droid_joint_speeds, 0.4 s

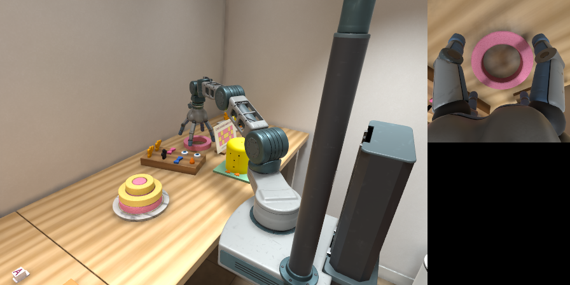R joints 51 -23 59 42 0 75 136, 645 -392 60, 6 -3 -100, -96 -27 -5, 160, tips 0 -94 158, 93 0 157, 0 94 158, -93 0 158. Torso joints 584. Base. Camera -121 658 609, 48 -77 -41, -84 -54 3

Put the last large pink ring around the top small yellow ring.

[0.00, 0.02, 0.02, -0.02, -0.01, 0.00, -0.01, 0.00, 0.000, 0.005, 0.001, -0.006, 0.000, 0.000, 0.000, -0.007, 0.000, 0.008, 0.000, 0.000, 0.000, 0.000, 0.000, 0.000]
